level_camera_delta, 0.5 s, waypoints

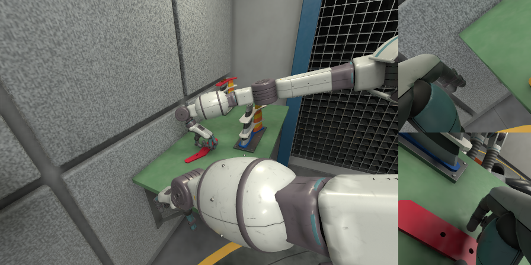R -9 610 891, 1 100 -1, 88 -1 -48, 34, tips 23 20 139, 23 96 141, 9 55 93. L -124 560 407, 1 100 0, 80 -1 -60, 119, tips 21 14 152, 34 -128 154, 9 -130 155. Base. Camera 1422, -4 49 87, 100 8 0

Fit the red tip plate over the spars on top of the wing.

R500508500500500500499t500500500i500500500m500500500 L501499500t501500501i500498500m500500500 B500500500
